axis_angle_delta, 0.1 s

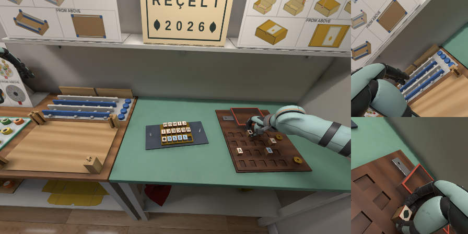R 558 -406 30, 0 0 -100, 100 -8 0, 19, tips 13 24 104, 20 56 105, 5 56 105. L 523 303 328, 0 1 -100, -100 0 0, 81, tips 13 10 103, 18 -89 104, 3 -90 105. Base. Camera 207 -12 508, 70 -11 -70, -13 -99 3

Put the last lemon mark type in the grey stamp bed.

right position: 0.0 0.0 0.7; gripper: 0.4; thumb: 0.2 1.4 -0.5; index: -0.1 -0.7 -0.2; middle: 0.0 -0.6 -0.3
left position: 0.0 0.0 0.0
